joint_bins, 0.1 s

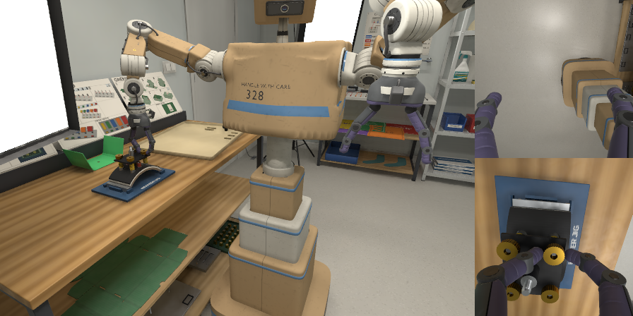R joints -22 117 4 127 -58 8 44, 261 -453 125, 0 0 -100, -4 100 0, 25, tips 0 -21 146, 0 21 146. L joints 143 35 -134 100 -74 38 -125, 389 332 284, 0 0 -100, 0 -100 0, 126, tips 0 75 146, 0 -74 147. Torso joints 504. Base. Camera 976 291 485, -83 -41 -38, -43 90 -2

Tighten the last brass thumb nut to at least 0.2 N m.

127 127 129 128 126 127 154 16 128 129 127 128 126 127 128 128 128 128 128 128 128 255 128 128 128 128 128 128 128 128 128 128
